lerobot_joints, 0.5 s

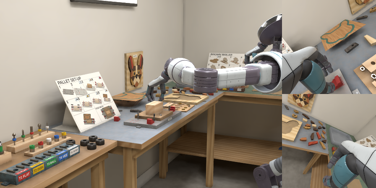R joints -27 97 88 135 81 -83 53, 569 -333 224, -1 0 -100, 100 -1 -1, 14, tips 22 34 153, 23 82 155, 8 55 93. L joints 127 90 -89 118 61 -70 56, 651 542 80, 1 0 -100, -92 -40 -1, 29, tips 20 -32 153, 34 -83 155, 9 -82 154. Torso joints 291. Base. Camera -1091 2110 555, 76 -63 -18, -64 -77 -1
{"right_j1.pos": -27.5, "right_j2.pos": 97.4, "right_j3.pos": 88.3, "right_j4.pos": 135.0, "right_j5.pos": 80.9, "right_j6.pos": -83.0, "right_j7.pos": 53.3, "right_grip.pos": 11, "right_thumb_x.pos": 21.7, "right_thumb_y.pos": 34.2, "right_thumb_z.pos": 153.1, "right_index_x.pos": 22.9, "right_index_y.pos": 81.7, "right_index_z.pos": 154.6, "right_middle_x.pos": 8.3, "right_middle_y.pos": 54.8, "right_middle_z.pos": 92.8, "left_j1.pos": 127.2, "left_j2.pos": 90.5, "left_j3.pos": -88.5, "left_j4.pos": 118.5, "left_j5.pos": 61.0, "left_j6.pos": -70.0, "left_j7.pos": 56.3, "left_grip.pos": 25, "left_thumb_x.pos": 20.3, "left_thumb_y.pos": -32.5, "left_thumb_z.pos": 153.2, "left_index_x.pos": 33.8, "left_index_y.pos": -82.8, "left_index_z.pos": 154.8, "left_middle_x.pos": 9.3, "left_middle_y.pos": -81.6, "left_middle_z.pos": 154.1, "t1.pos": 291.4, "forward.pos": 0.0, "left.pos": 0.0, "turn_left.pos": 0.0}

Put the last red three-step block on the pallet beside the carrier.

{"right_j1.pos": -27.5, "right_j2.pos": 97.5, "right_j3.pos": 88.3, "right_j4.pos": 135.0, "right_j5.pos": 80.9, "right_j6.pos": -83.0, "right_j7.pos": 53.3, "right_grip.pos": 12, "right_thumb_x.pos": 21.9, "right_thumb_y.pos": 34.2, "right_thumb_z.pos": 153.1, "right_index_x.pos": 22.8, "right_index_y.pos": 81.6, "right_index_z.pos": 154.5, "right_middle_x.pos": 8.3, "right_middle_y.pos": 55.1, "right_middle_z.pos": 92.3, "left_j1.pos": 126.6, "left_j2.pos": 87.8, "left_j3.pos": -84.1, "left_j4.pos": 110.2, "left_j5.pos": 55.9, "left_j6.pos": -88.8, "left_j7.pos": 77.5, "left_grip.pos": 45, "left_thumb_x.pos": 21.6, "left_thumb_y.pos": -21.3, "left_thumb_z.pos": 153.2, "left_index_x.pos": 33.8, "left_index_y.pos": -93.8, "left_index_z.pos": 154.8, "left_middle_x.pos": 9.3, "left_middle_y.pos": -95.0, "left_middle_z.pos": 154.0, "t1.pos": 291.4, "forward.pos": 0.0, "left.pos": 0.1, "turn_left.pos": 0.0}
